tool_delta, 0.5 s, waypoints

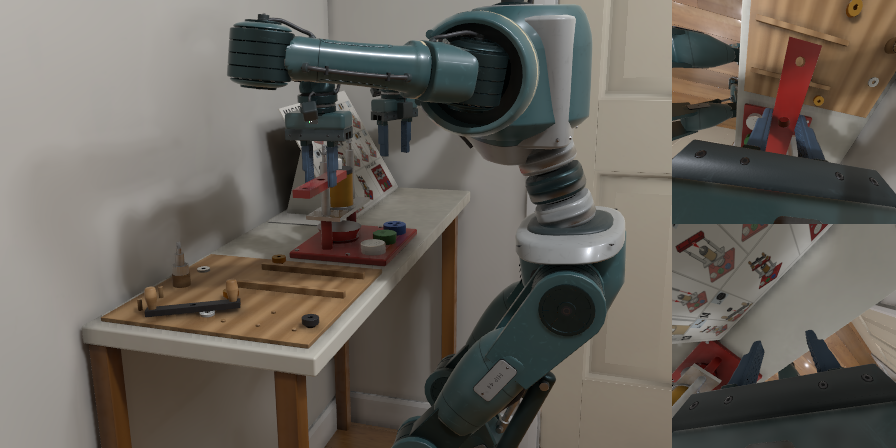R 130 303 1795, 0 100 0, 76 0 65, 59. L -36 278 1343, 0 100 0, -93 0 36, 32. Base. Camera 455, -1 26 97, 100 3 0

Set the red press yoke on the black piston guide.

R500500500500500500500 L367512421499500500468 B500500500
